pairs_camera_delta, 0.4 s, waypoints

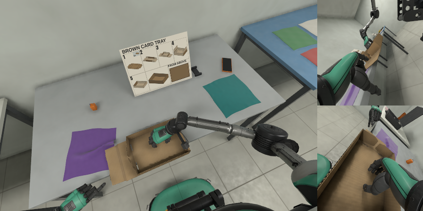R 13 203 787, 5 51 86, -96 26 -10, 47, tips 15 16 124, 21 78 126, 4 78 125, -12 78 122, -27 80 109. L -293 400 690, 35 -5 93, -70 64 30, 72, tips 15 12 123, 15 -106 124, 6 -44 74, -10 -40 66, -21 -39 59. Base. Camera 1601, -4 -51 -86

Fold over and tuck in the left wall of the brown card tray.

R: position x=+1 y=+5 z=+9 grip=+1 thumb thumb_x=+0 thumb_y=+0 thumb_z=+0 index index_x=+0 index_y=+0 index_z=+0 middle middle_x=+0 middle_y=+0 middle_z=+0 ring ring_x=+0 ring_y=+0 ring_z=+0 little little_x=+0 little_y=+0 little_z=+0 | L: position x=+5 y=+14 z=+27 rotation rx=-0.3 ry=-0.2 rz=+0.0 thumb thumb_x=+0 thumb_y=+0 thumb_z=+0 index index_x=+0 index_y=+0 index_z=+0 middle middle_x=+0 middle_y=+0 middle_z=+0 ring ring_x=+0 ring_y=+0 ring_z=+0 little little_x=+0 little_y=+0 little_z=-1 | base forward=+0 left=+0 turn_left=+0.0
